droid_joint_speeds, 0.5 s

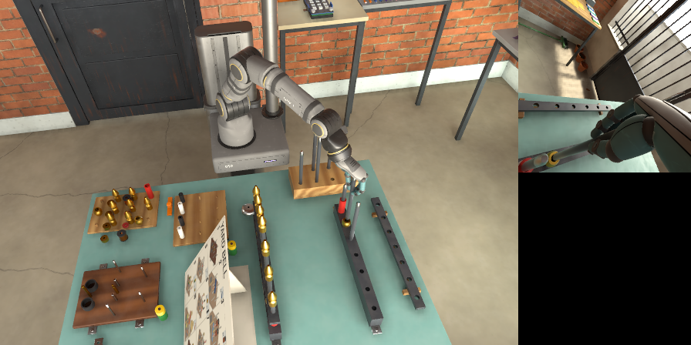R joints -20 25 15 80 -5 39 -6, 516 307 214, 1 -3 -100, 77 64 -1, 3, tips 13 29 105, 20 44 105, 5 46 106. Torso joints 550. Base. Camera 1207 -4 1070, -68 5 -73, 12 99 -5

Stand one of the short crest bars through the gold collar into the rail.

[0.00, 0.01, 0.00, 0.04, 0.00, -0.05, 0.00, 1.00, 0.000, 0.000, 0.000, 0.000, 0.000, 0.000, 0.000, 0.000, 0.000, 0.000, 0.000, 0.000, 0.000]
